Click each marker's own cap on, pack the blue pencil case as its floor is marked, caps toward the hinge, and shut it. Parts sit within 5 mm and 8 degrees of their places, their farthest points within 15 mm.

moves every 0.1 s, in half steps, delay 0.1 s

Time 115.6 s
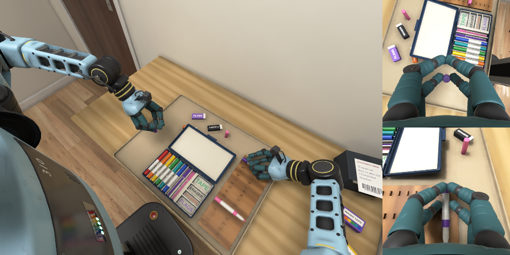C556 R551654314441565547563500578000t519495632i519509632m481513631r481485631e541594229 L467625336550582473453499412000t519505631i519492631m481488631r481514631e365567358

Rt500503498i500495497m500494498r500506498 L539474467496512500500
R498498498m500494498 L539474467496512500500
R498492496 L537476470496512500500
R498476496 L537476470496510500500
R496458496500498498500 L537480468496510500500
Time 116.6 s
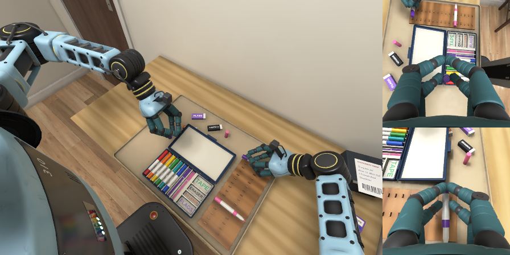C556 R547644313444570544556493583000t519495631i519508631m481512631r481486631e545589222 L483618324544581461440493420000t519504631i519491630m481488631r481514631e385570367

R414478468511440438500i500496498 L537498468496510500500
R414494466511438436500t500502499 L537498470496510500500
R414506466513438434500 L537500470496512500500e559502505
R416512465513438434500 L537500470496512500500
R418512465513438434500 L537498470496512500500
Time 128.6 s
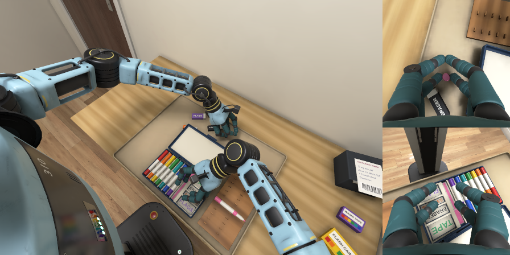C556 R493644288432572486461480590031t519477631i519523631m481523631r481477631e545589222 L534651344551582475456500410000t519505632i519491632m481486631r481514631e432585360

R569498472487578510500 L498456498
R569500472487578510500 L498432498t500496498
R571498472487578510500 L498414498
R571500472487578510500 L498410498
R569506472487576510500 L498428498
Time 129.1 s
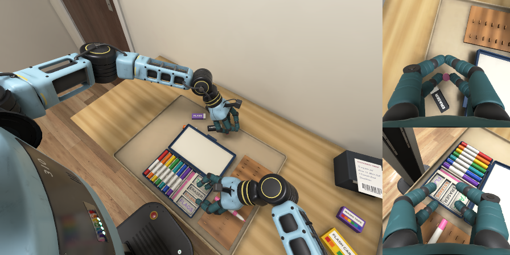C556 R507644284428567519515489598031t519477631i519523631m481523631r481477631e545586200 L534643344552582475456500410000t519504631i519491631m481487631r481513631e431581361

R567514472487572510500 L498450500i500504498
R556522478489560509500e483478444 L498472500
R544526481493548507500 Lt500497499
R527522489496530502500
R511518493498516500500
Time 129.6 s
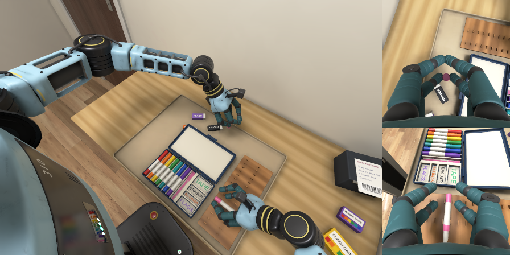C556 R520647280439565544558499582031t519477631i519523631m481523631r481477631e542582185 L534633344551582475456500410000t519504631i519491631m481487631r481513631e430576363

hold
R500504500
hold
hold
Li500504498
Lt500498498
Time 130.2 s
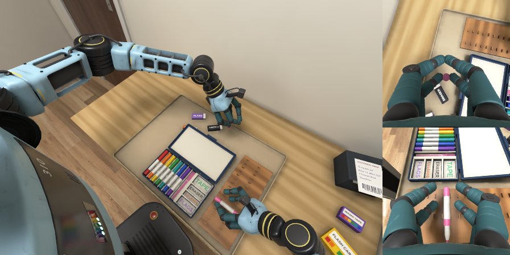C556 R522649279442566548563500577031t519477631i519523631m481523631r481477631e541582184 L534633344551582475456500410000t519504631i519491631m481487631r481513631e430576363

hold
Lt500498499
hold
R496498500 Li500503499
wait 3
R500512500t500505500i500494500m500495500r500505500
R500524500 L498496500
R500530500500498500500t500505500i500494500m500495500r500505500 L498492500
R498528500t500505500i500494500m500495500r500505500 L498486500
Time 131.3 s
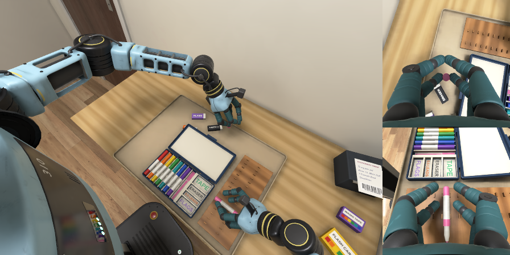C556 R522651279442566548563499577022t519481631i519519631m481519631r481481631e541582184 L534633344551582475456500410000t519504631i519491631m481487631r481513631e430576363

R498520500t500505500i500494500m500495500r500505500 L496482498
Rt500505500i500494500m500495500r500505500 L496478498
Rt500505500i500494500m500495500r500505500 L496474496
Rt500505500i500494500m500495500r500505500 L495474494
Rt500505500i500494500m500499500r500501500 L491474489498504500500
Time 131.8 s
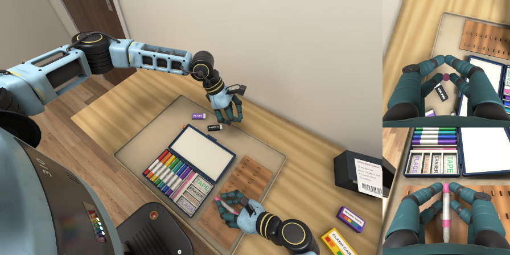C556 R522654279441566548563500578007t519488631i519511631m481514632r481486631e541584186 L534629344552582475456500410000t519504631i519491631m481487631r481513631e429575363

Rt500505500i500494500 L488474481496506500500
Rt500505500 L481472476496508500500
Rt500502499i500496498m500493498r500506498 L478472470496510502500
Rt500505497i500491495m500488496r500512496 L476474466496510502500
Rt500502498i500496497m500493498r500507498 L476474465496512502500t500498499
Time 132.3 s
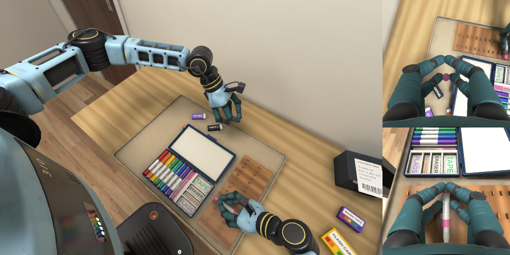C556 R522654279441566547563500578000t519493631i519506632m481513631r481486631e541584186 L531624340550582471452498412000t519504631i519491631m481487631r481513631e428573364

R498498500m500494498 L476474463496512500500
R498492500 L476474465496512500500
R498476500 L476476465494512501500
R496458500500498498500 L474480465494512503500
R490440503501492490500 L474486465494512503500
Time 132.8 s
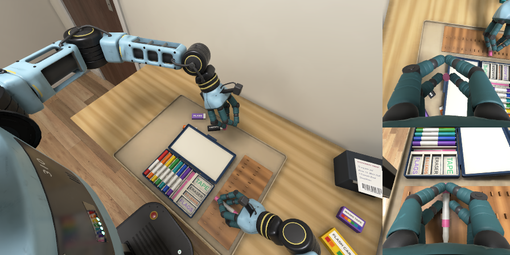C556 R522653279441566548563500578000t519493631i519506631m481512631r481487632e541584185 L527619333547581465445495417000t519504631i519491631m481487631r481513631e426572365

R483428506502482482500 L474490465496512502500
R471430513506468467500 L476494465496512500500
R464440516509456453500 L476498465496512500500
R458460521510448443500 L476500465496512500500
R456480521511444436500e521490546 L474500465494512503500
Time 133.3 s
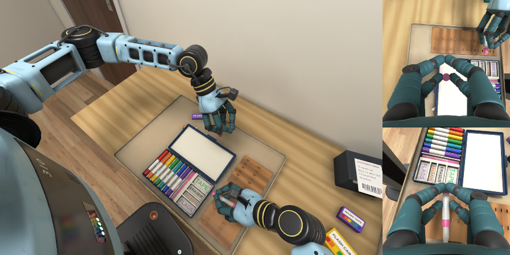C556 R518640281447575540546486588000t519493631i519506631m481512631r481487632e542579185 L522617325543581459438493422000t519504631i519491631m481487631r481513631e424572366

R456496521511440434500 L474498465494512503500
R458506521512440432500 L476498465494512503500
R460510519512440432500 L476498465496512500500
R462512518512440432500 L476498463496512500500
R466512520511440434500 L476500465496510500500e500498500
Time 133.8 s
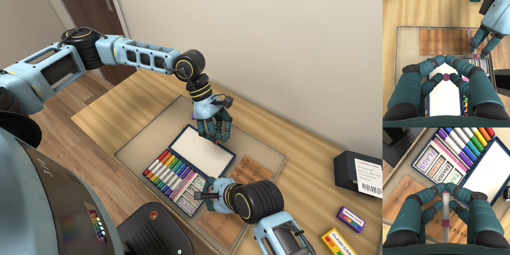C556 R511641285472591529497468595000t519493631i519506631m481512631r481487632e546579195 L518617318538580453432489427000t519504631i519491631m481487631r481513631e423573366

R468514520511440434500 L476500465496510500500
R472514521510440432500 L476500465496512500500
R474514521512438432500 L474498465494512503500
R476516523512438432500t500501499 L474500465494512503500
R478520523513440434500 L476502465496512502500
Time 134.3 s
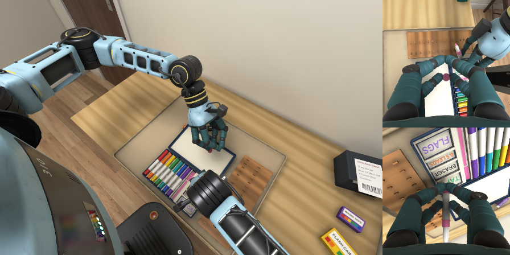C556 R506644289503595531445475580000t519493630i519506631m481512631r481487632e548581209 L513617311534579448427487433000t519504631i519491631m481487631r481513631e422573366

R480522520511446438500 L476504465496512500500
R484524518510452447500 L478506464496510500500
R489524513508464461500e493508543 L480508470496508500500
R493520509505476473500 L485506478496506500500
R496514504 L490504485
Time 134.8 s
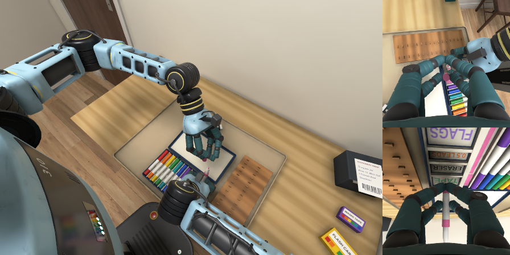C556 R503649293525587543416497555000t519492630i519506630m481512631r481487632e546585221 L509619305529577444423485438000t519504631i519491631m481487631r481513631e422575366

hold
R498504498 L498502496500502500500
R498502498
L498500498
hold
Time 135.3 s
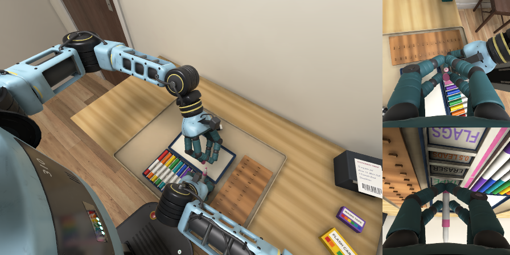C556 R503650294527586544414500552000t519492630i519506630m481512631r481487632e546585223 L508619303528577443422484440000t519504631i519491631m481487631r481513631e422575366

hold
L509498489500500502500
L516500480502500504500
L518506478
L512514483
R500502500 L503524488i500503499
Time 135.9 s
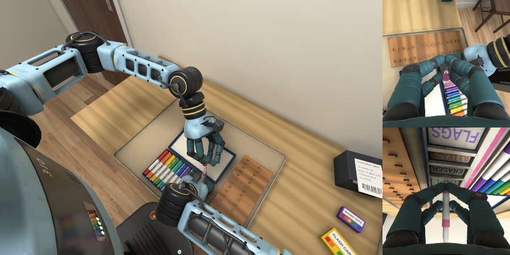C556 R503650294527586544414500552000t519492630i519506630m481512631r481487632e546585223 L510619301527578443422483440000t519504631i519491631m481487631r481513631e426575365

R498504500 L497534490500500500500
R498506500 L495540493
R498506498 L495542493
R500506498 L495534494
L496526496
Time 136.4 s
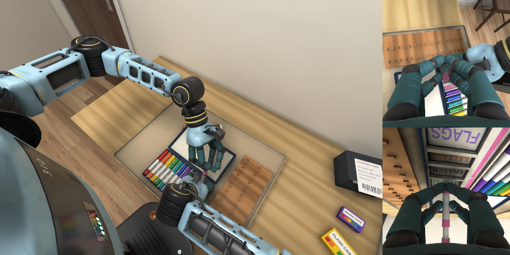C556 R503651294527586544414500552000t519492630i519506630m481512631r481487632e546586223 L510626300527578443422483440000t519504631i519491631m481487631r481513631e427578364

L496516496
hold
hold
hold
hold
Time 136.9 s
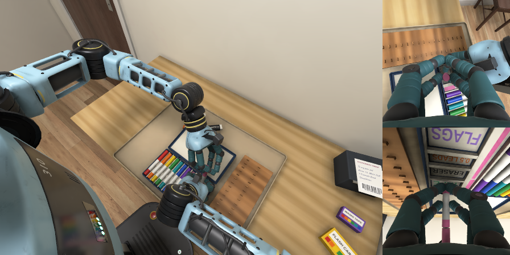C556 R503652294527586544414500552000t519492630i519506630m481512631r481487632e546586223 L510630299527578443422483440000t519504631i519491631m481487631r481513631e427580363

hold
hold
hold
R500500498
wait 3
L498496500t500500499i500502499m500505498r500495498
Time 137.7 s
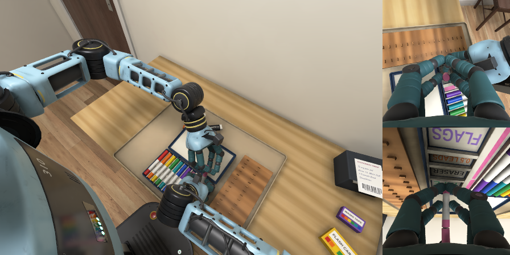C556 R503652293527586544414500552000t519492630i519506630m481512631r481487632e546586223 L510629299527578443422483440000t519504631i519491631m481487631r481513631e427580363

L500492500t500506500i500497500m500502499r500498499
L500484502t500512501i500492501m500498500r500502500
L500478502t500513501i500491501m500497500r500503500
L500474502t500509500m500497500
L500474502t500503500i500497500
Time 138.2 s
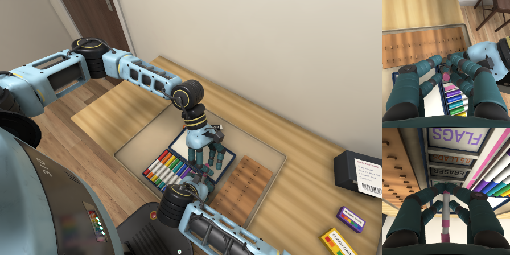C556 R503652293527586544414500552000t519492630i519506630m481512631r481487632e546586223 L510627299527578443422483440016t519516631i519484631m481485631r481515631e427579364

L500480502m500499500
Li500501500
hold
Lt500499500
Li500501500
hold
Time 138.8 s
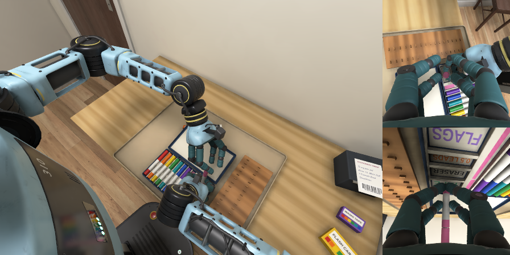C556 R503652293527586544414500552000t519492630i519506630m481512631r481487632e546586223 L510624300527578443422483440017t519517631i519483631m481484631r481516631e427578364

Lt500494500i500506500m500505500r500495500
hold
L500500496t500494500i500506500m500505500r500495500
L500504496t500494500i500506500m500505500r500494500
L498508496498500498500t500494500i500506500m500505500r500495500
L498514496t500495500i500506500m500505500r500494500
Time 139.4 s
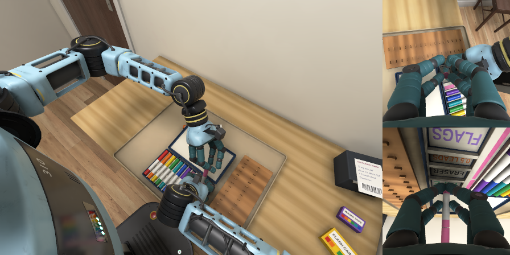C556 R503652293527586544414500552000t519492630i519506630m481512631r481487632e546586223 L511625300527578443422483440001t519508631i519491631m481490631r481510631e427578364

L496520496m500505500r500495500
R498500500 L496520496500500500500t500496498i500506497m500505498r500495498
L496520496t500494498i500507497m500506498r500494498
R500500502 L496524496t500495498i500507497e504504498
L498526496t500495498i500507497m500506498r500494498
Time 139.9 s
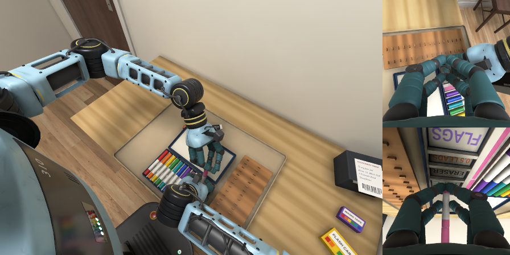C556 R503652293527586544414500552000t519492630i519506630m481512631r481486632e546586223 L510626299527577443422483440000t519505632i519493632m481493631r481506631e426579364

hold
R500500500 L498522496
L498514496t500496498
R500500498 L498502496i500506497
L500486498
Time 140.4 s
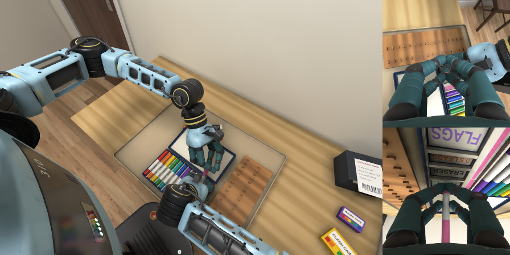C556 R503652294527586544414500552000t519492630i519506630m481512631r481486632e546586223 L510627300527578443422483440000t519505631i519493632m481493631r481506631e427578364

L502472500t500497498
L502470500
R498500498
hold
Li500505498
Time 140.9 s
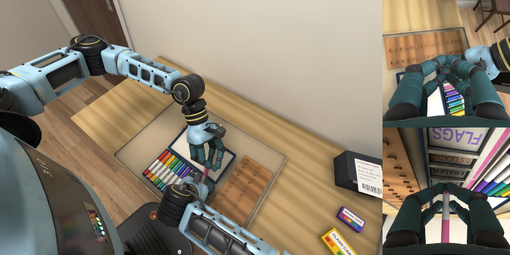C556 R503652293527586544414500552000t519492630i519506630m481512631r481487632e546586223 L511623300527577443422483440000t519506631i519493631m481493631r481506631e427577364

Lt500497499m500505498r500495498
hold
L498498500t500498499i500504498m500504498
R498494498 L501492506502496500500t500504500i500497499m500498499r500502499
R498488498 L504484520502490502500t500516500i500485500m500487500r500514500
R498478498498500500500 L512472551506474503500t500523500i500477500m500480500r500522500
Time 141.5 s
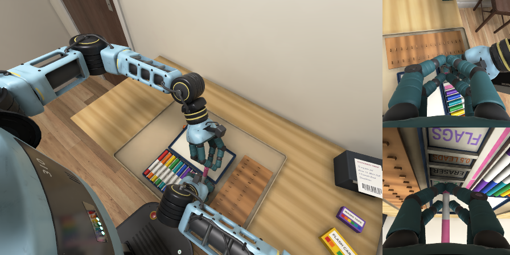C556 R503652293527586544414500552000t519492630i519506630m481512631r481487632e546586223 L511622300528578443422483439000t519508631i519492631m481492631r481507631e427577364

R496470498496500504500 L520466586513456507500m500481500r500520500
R488470497485500514500 L530474623517438510500i500488500
R479476494474498523500 L537492647521424512500t500503500
R469478493458498537500 L541526662521416512500i500499500r500502500
R461478492447496548500 L541560668523414511500e500482502
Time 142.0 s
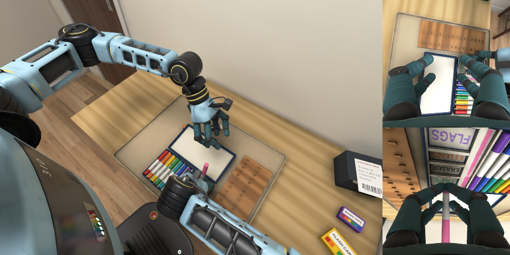C556 R501647293520591536414498552000t519492630i519506630m481512631r481487632e547583223 L516618321539584463450486415042t519529631i519471631m481472631r481528631e423571366

R455478491440496557500e498482534 L539602667523416511500t500499500e517504494
R451480494437496562500 L536632653523422511500
R451486496435496564500 L528640622519438508500i500501500
R453496497435496566500 L518630585515456506500
R456508499437496564500 L507598547510474503500
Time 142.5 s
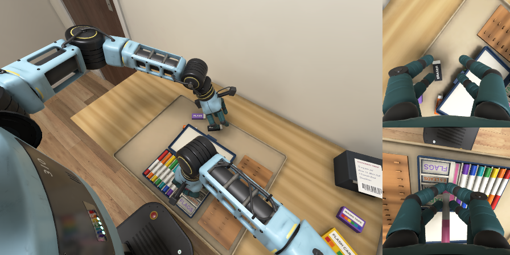C556 R492644290482598495416488553000t519492630i519506630m481512631r481487632e546581230 L524640352543590497500496400041t519529631i519471631m481471631r481528631e426572365

R462518500442496559500 L502562522
R468530500455496545500 L499534506
R478536501467498532500 L498514500
R486536500482500518500
R494534499
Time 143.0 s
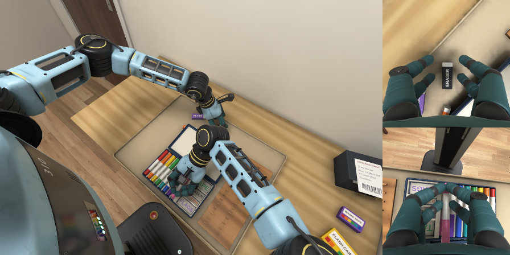C556 R485649290453580463420479557000t519492630i519506630m481512631r481487632e539589240 L525651357542591503508500400041t519529631i519472631m481471631r481528631e429577363

R498524498
R500516498
R500508498
hold
hold
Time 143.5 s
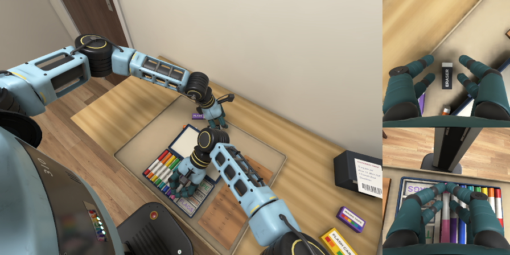C556 R485653290450578461421478557000t519492630i519506630m481512631r481487632e537592241 L525651357542591503508500400041t519529631i519472631m481471631r481528631e429577363

hold
R498498498t500501500i500498499m500496498r500505498 L500512496t500495500i500506500m500505500r500495500
R498496498t500494501i500506500m500502499r500499499 L500526496
Rt500487501i500514501m500508500r500493500 L500534496t500495500m500505500r500495500
R500494498t500486501i500517501m500510500r500491500 L500532496t500495500i500506500m500505500r500495500
R500488498t500490500m500509500r500492500 L498524496t500495500i500506500m500505500r500495500
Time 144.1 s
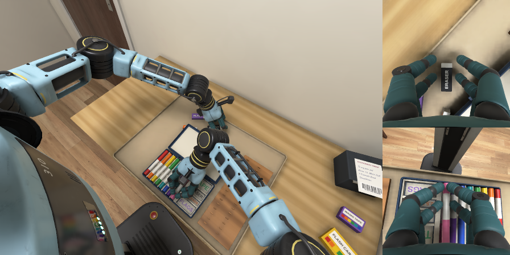C556 R485653290451578461421478557007t519487631i519510631m481514631r481485631e538592241 L525654357542591503508500400031t519524631i519477631m481476631r481524631e430579362

R500474498i500507500 Lt500495500i500506500m500505500r500495500
R500444498 Lt500495500i500506500m500505500r500495500
R502414498500502500500e518462496 Lt500495500i500506500m500505500r500495500
R512404497498510498500e523454489 Lt500495500i500506500m500505500r500495500
R523410493496522498500 Lt500495500i500506500m500499500r500500499
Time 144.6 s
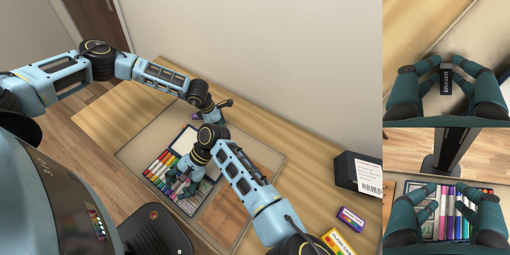C556 R485645290451578462421478558030t519477631i519523631m481523631r481477631e539589240 L525657356542591503508500400015t519516631i519485631m481482631r481518631e430580362

R543436491494540497500 Lt500495500i500506500r500500499
R559462489491558495500 Lt500495500i500506500
R573484488489570493500 L500500498t500495500i500506500
R581494487489576493500 Lt500495500r500500501
R583498488489580493500 Lt500498499i500503498m500503499r500498499
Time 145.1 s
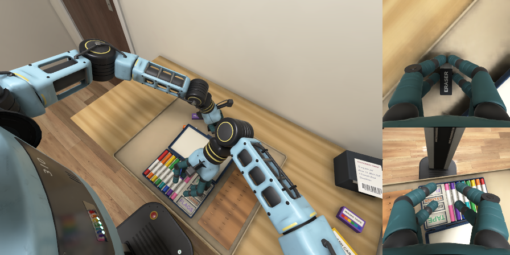C556 R493633289444578474440483578030t519477631i519523631m481523631r481477631e545583230 L525657356542591503508500400000t519509631i519493631m481481631r481519631e430580362

R585498488489580491500e516480410 Lt500493496i500511494m500512496r500488496
R585498490489580491500e510478414 L498494500t500498498i500505497m500506498r500495498
R587498490489580491500e507474417 L498486500r500496499
R587500490489580491500 L498466498m500504499
R587500490489580491500 L495450494
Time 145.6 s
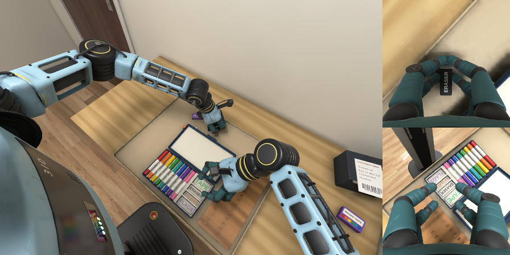C556 R511633288441581500490492599030t519477631i519523631m481523631r481477631e548579212 L525656356542591503508500400000t519508631i519495631m481482631r481518631e430580362

R587500490489582491500 L491436477500506498500
R588498492489580491500 L482432452500514496500
R582500493491574491500 L470444415497528492500
R574500492491564493500 L459462384497538490500
R554500494493548495500 L450478359497546488500t500498499i500503498
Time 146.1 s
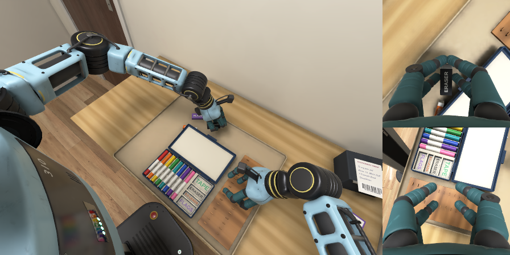C556 R529633287452585524543499590030t519477631i519523631m481523631r481477631e548576198 L523645350544590500502500400000t519508630i519495631m481482631r481518631e426575364

R534498496496532496500 L444490345495550489500e479502506
L441496340495552489500e486506504
L441498338495554489500e500510498
L439504338495554489500e509518493
L439512340495554489500e517522490
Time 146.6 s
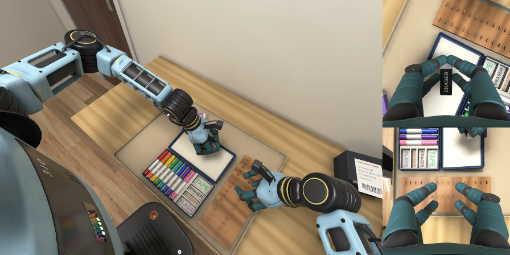C556 R536633286461587531563501578030t519477631i519523631m481523631r481477631e547575194 L513643320548586484469499405000t519508630i519495630m481482631r481518631e422576366

L443524350495550489500
L451530367495544491500
L463534402495532493500
L475532436495522494500
R498500500 L484526468
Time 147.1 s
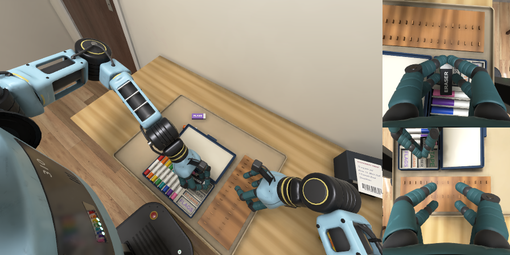C556 R536633286461587531563500578030t519477631i519523631m481523631r481477631e547574194 L503647292546582466441500419000t519508630i519495630m481482631r481518631e426581363

hold
L496508496500502500500
hold
hold
hold
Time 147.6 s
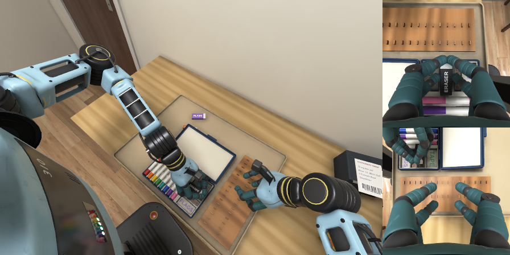C556 R536633286461587531563500578030t519477631i519523631m481523631r481477631e547575194 L502651288545581463437500423000t519508630i519495630m481482631r481518631e427584362

hold
hold
hold
R496498500
hold
hold
R498498500
hold
hold
hold
hold
hold
Li500503499
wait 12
Li500504499
hold
hold
Li500504498
hold
hold
hold
hold
L500506496
L501514494502500500500
L501518494i500503499
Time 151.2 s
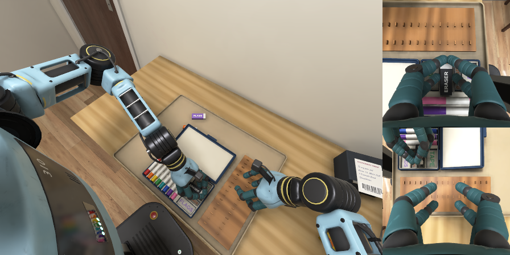C556 R536633286461587531563500578030t519477631i519523631m481523631r481477631e547575194 L502651288545581463437500423000t519508630i519495630m481482631r481518631e427584362

L498516496
hold
L494504503
hold
hold
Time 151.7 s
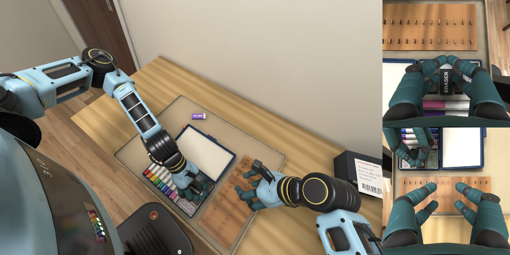C556 R536633286461587531563500578030t519477631i519523631m481523631r481477631e547575194 L502654287545581464437500423000t519508630i519495631m481482631r481518631e428586361

hold
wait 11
Lt500502500i500499499m500502499r500498499
Lt500511501i500488501m500495500r500505500
Lt500520501i500478501m500489500r500511500
Lt500519500i500478500m500489500r500511500
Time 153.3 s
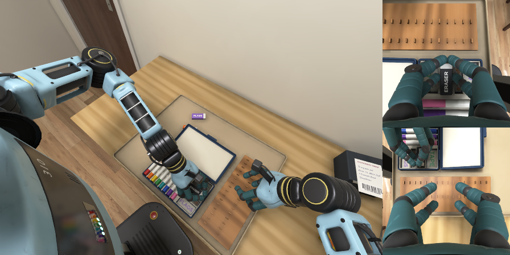C556 R536633286461587531563500578030t519477631i519523631m481523631r481477631e547575194 L502654288545581464437501423002t519511631i519492630m481481631r481519631e427586361

Li500484500
Lm500496500r500504500
Lt500502500
hold
L496498500
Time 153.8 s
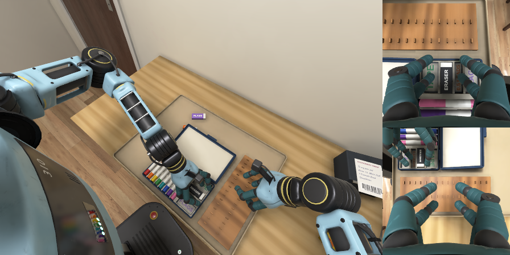C556 R536633286461587531563500578030t519477631i519523631m481523631r481477631e547575194 L502654288545581464437501423044t519530631i519470631m481471631r481530631e427586361

L496496500
L498488500
L498482498
L498464504500498502500
L497446512500496502500
L501442542500490502500
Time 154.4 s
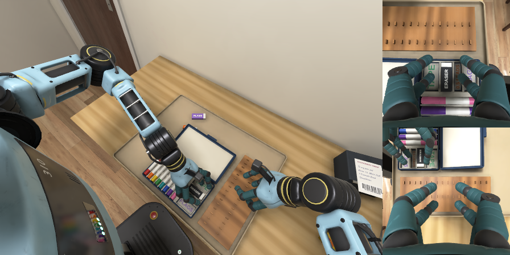C556 R536633286461587531563500578030t519477631i519523631m481523631r481477631e547575194 L502650288545582464437500422044t519530631i519470631m481471631r481530631e427585362

L505452576500482504500
L509470614503474506500
L512484642503468510500
L514494659503464510500
L515498667503462510500e449470516
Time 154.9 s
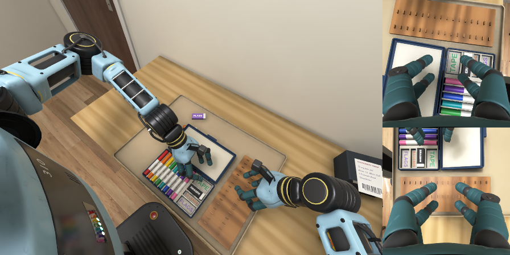C556 R536633286461587531563500578030t519477631i519523631m481523631r481477631e547575194 L504643307547584472449499414044t519530631i519470631m481471631r481530631e420577366

L514500672505462509500e455470513
L514500674505462511500
L514500674505460511500
L514500674505460509500
L511506668505462509500
